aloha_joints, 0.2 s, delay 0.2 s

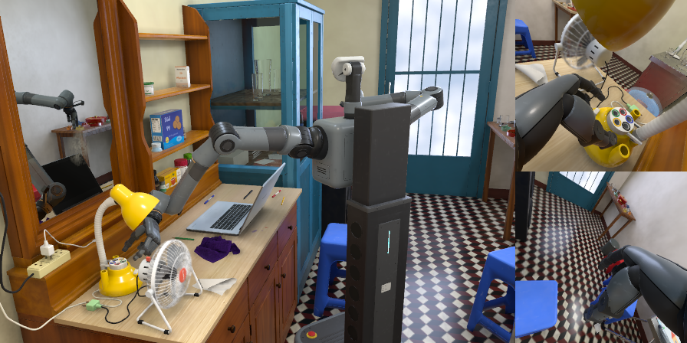R joints 89 110 -84 135 76 -103 122, 446 -424 309, -1 -1 -100, 15 -99 0, 52, tips 16 -1 124, 28 93 125, 6 43 74, -13 41 66. L joints 46 103 -111 78 78 -71 -146, 128 853 104, -17 78 -61, 95 29 11, 43, tips 17 -6 124, 27 -87 125, 6 -44 75, -13 -40 67. Torso joints 618. Base. Camera -1213 1062 741, 86 -44 -28, -46 -89 -3
[0.810, 1.804, -1.943, 1.363, 1.363, -1.237, -2.550, 0.45, 0.017, -0.006, 0.124, 0.027, -0.087, 0.125, 0.006, -0.044, 0.075, -0.013, -0.040, 0.067, 1.555, 1.915, -1.458, 2.359, 1.322, -1.805, 2.133, 0.55, 0.016, -0.001, 0.124, 0.028, 0.093, 0.125, 0.006, 0.043, 0.074, -0.013, 0.041, 0.066, 0.618, 0.000, 0.000, 0.000]

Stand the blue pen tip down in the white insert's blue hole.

[0.831, 1.858, -1.926, 1.465, 1.326, -1.284, -2.505, 0.45, 0.017, -0.006, 0.124, 0.027, -0.087, 0.125, 0.006, -0.044, 0.075, -0.013, -0.040, 0.067, 1.554, 1.918, -1.459, 2.360, 1.322, -1.802, 2.131, 0.55, 0.016, -0.001, 0.124, 0.028, 0.093, 0.125, 0.006, 0.043, 0.075, -0.013, 0.041, 0.066, 0.618, 0.000, 0.000, 0.000]
